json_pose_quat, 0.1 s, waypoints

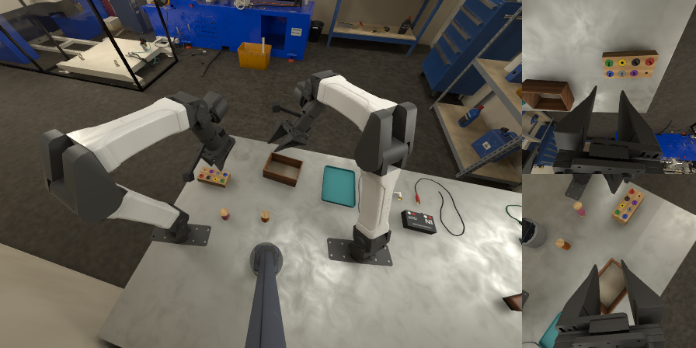R 337 7 177, -32 54 -78, 83 56 4, 40. L 268 202 123, 21 -11 -97, 43 90 -1, 40. Camera -89 7 633, 55 6 -83, 10 -100 0
{"right": {"position": [0.337, 0.007, 0.177], "rotation": [0.282, -0.435, -0.837, -0.173], "gripper": 0.040}, "left": {"position": [0.268, 0.202, 0.123], "rotation": [0.116, 0.216, 0.969, -0.032], "gripper": 0.040}}

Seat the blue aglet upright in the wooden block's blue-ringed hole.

{"done": true}
